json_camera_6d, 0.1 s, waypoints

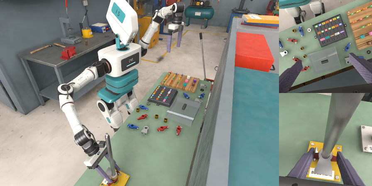R -135 423 853, 53 81 26, -44 52 -73, 60. L 244 -323 1175, 0 82 58, 64 -45 63, 128. Base. Camera 917, 0 -82 -58
{"right": {"position": [-0.135, 0.423, 0.853], "rotation": [0.725, -0.276, -0.631, -0.438, 0.523, -0.732], "gripper": 0.060}, "left": {"position": [0.244, -0.323, 1.175], "rotation": [-0.772, -0.366, 0.520, 0.636, -0.447, 0.629], "gripper": 0.128}, "base": [0.000, 0.000, 0.000]}

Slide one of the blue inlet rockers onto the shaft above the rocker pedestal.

{"right": {"position": [-0.145, 0.412, 0.852], "rotation": [0.726, -0.277, -0.629, -0.436, 0.522, -0.733], "gripper": 0.060}, "left": {"position": [0.244, -0.323, 1.175], "rotation": [-0.772, -0.366, 0.520, 0.636, -0.447, 0.629], "gripper": 0.128}, "base": [0.000, 0.000, 0.001]}
